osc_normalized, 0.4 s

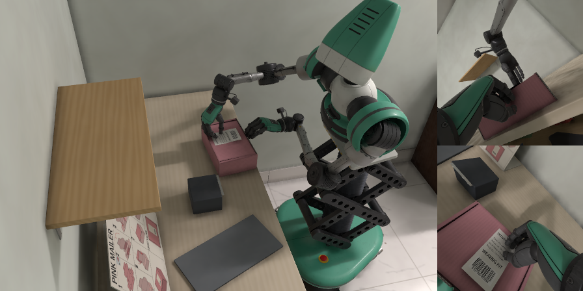R 527 -166 98, -28 3 -96, 92 30 -26, 11, tips 15 34 124, 21 60 126, 4 60 125, -12 61 122, -28 62 109. L 389 -178 54, 83 9 -56, -55 -6 -83, 10, tips 15 -35 124, 21 -60 126, 4 -60 126, -12 -60 122, -27 -62 109. Base. Camera 830 1180 1285, -16 -72 -67, -98 22 0

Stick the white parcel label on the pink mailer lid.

[0.000, 0.000, 0.000, 0.000, 0.000, 0.000, 0.63, 0.000, 0.000, 0.000, 0.000, 0.000, 0.000, 0.000, 0.002, 0.006, 0.000, 0.000, 0.000, 0.000, 0.000, 0.000, 0.011, 0.000, -0.011, 0.000, 0.000, 0.000, 0.79, 0.000, 0.000, 0.000, 0.000, 0.000, 0.000, 0.000, 0.000, 0.000, 0.000, 0.000, 0.000, 0.000, 0.000, 0.000, 0.000, 0.000, 0.000]
